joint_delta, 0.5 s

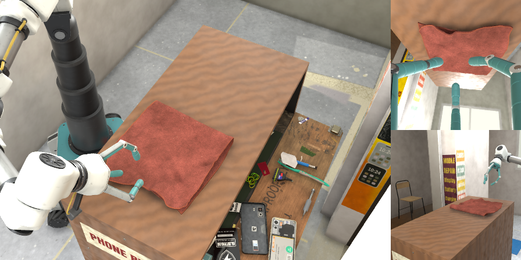R joints -60 58 86 65 -70 108 20, 200 -696 145, 48 48 -74, -47 85 25, 51, tips 0 -32 200, 28 16 199, -28 16 200. Torso joints 456. Base. Camera 242 -1295 1039, 11 61 -78, 99 -15 2

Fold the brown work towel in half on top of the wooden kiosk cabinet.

done
